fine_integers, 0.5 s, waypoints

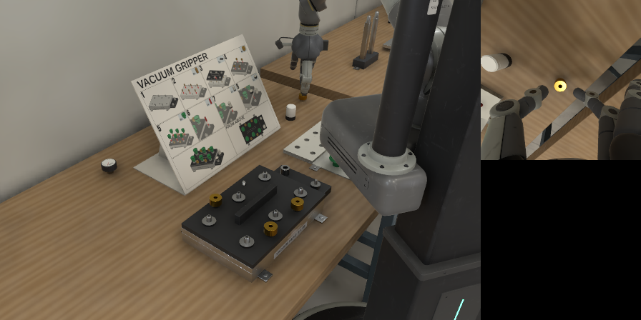R 712 -49 861, 0 0 -100, 95 -32 0, 47, tips 0 -36 176, 30 123 159, 0 34 178, -30 123 159. Base. Camera -579 556 1510, 79 -24 -56, -28 -96 0
71220,-4936,86111,-25534,-18272,-70,4687,0,-3608,17591,3034,12256,15896,0,3409,17792,-3034,12277,15878,0,0,0

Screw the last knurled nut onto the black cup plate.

71204,-4912,82748,-25526,-18277,-65,2922,0,-2651,17584,3034,12527,15701,0,2548,17789,-3034,12553,15610,-2,0,-3
